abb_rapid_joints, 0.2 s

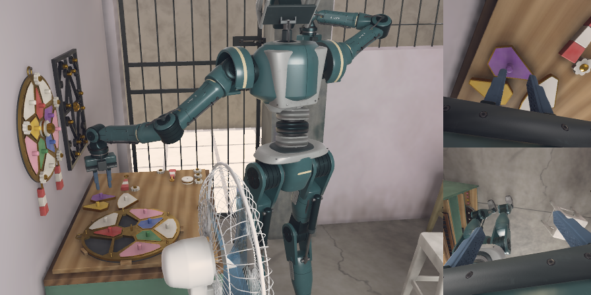R joints -2 112 32 128 -54 97 -132, 285 -304 455, 0 0 -100, 0 -100 0, 110. L joints -24 56 35 66 -121 83 -43, 213 691 73, -1 -1 -100, -6 -100 1, 34. Torso joints 492. Base. Camera -1290 934 753, 84 -42 -34, -45 -89 -1
T_ROB_R: MoveAbsJ [-2.5,112.5,32.4,128.1,-54.0,97.1,-132.4], vmax, fine, tool0;
T_ROB_R: g_MoveTo 110.0;
T_ROB_L: MoveAbsJ [-24.4,55.6,34.7,66.1,-120.6,83.3,-42.6], vmax, fine, tool0;
T_ROB_L: g_MoveTo 33.6;
Set_torso [491.7];
Set_base [0.0,0.0,0.0];

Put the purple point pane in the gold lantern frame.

T_ROB_R: MoveAbsJ [-2.4,112.4,32.4,128.2,-54.1,97.2,-132.4], vmax, fine, tool0;
T_ROB_L: MoveAbsJ [-17.9,57.8,27.2,60.9,-119.6,80.7,-52.1], vmax, fine, tool0;
Set_base [-0.1,0.0,0.0];
